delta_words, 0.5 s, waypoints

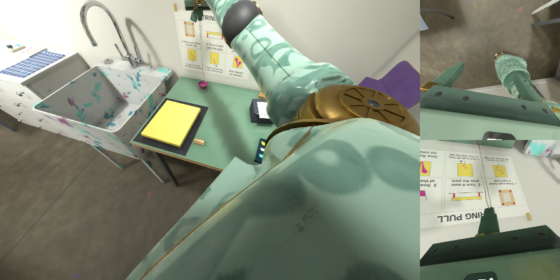R -45 199 815, -3 71 71, -100 0 -4, 0. L -450 337 -181, 0 100 0, 66 0 75, 110. Base. Head -49 55. Camera 562, 0 82 57, 100 0 0

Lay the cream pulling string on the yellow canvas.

R left 96 up 7 near 160 ccw 13 L right 0 B500500500 E500500
